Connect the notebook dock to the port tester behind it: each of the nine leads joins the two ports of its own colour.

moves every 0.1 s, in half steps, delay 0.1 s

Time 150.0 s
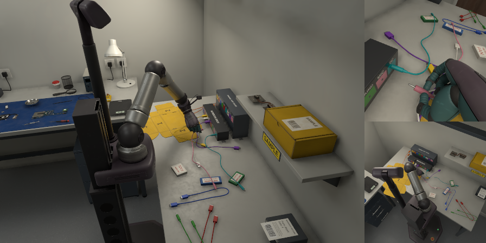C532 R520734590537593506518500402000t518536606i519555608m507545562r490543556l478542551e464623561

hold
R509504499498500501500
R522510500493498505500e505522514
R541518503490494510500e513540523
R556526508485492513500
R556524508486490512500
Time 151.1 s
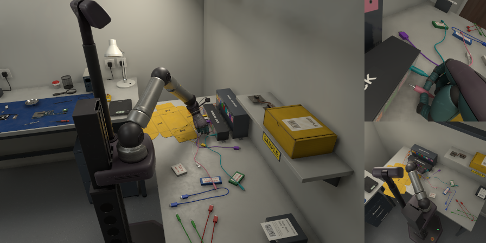C532 R531739591529596498524491403000t519536606i519555608m507545562r490543556l478542551e469633566

hold
R504498499
R510498500501500497500
R516498501
R516498501
R516498501
R513498501
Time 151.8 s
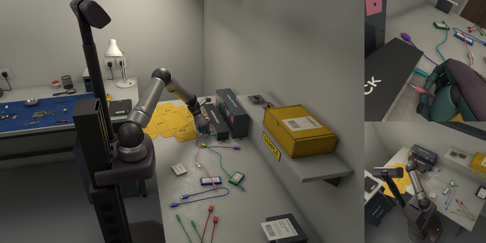C532 R534740591530595498524491403000t518536606i519555608m507545562r490543556l478542551e470634566

R513498501
R510498500
Rt501508496i502492495
R507498500t501510495i502490494
Rt502511494i503489493
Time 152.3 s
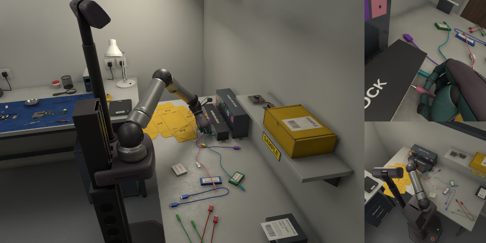C532 R535740592530595498524491403000t518536606i519555608m507545562r490543556l478542551e471635566

Rt502513493i503487492
Rt502514492i503486491
Rt502515491i503485490
Rt503517490i504483488
R506498498t504520487i505481485
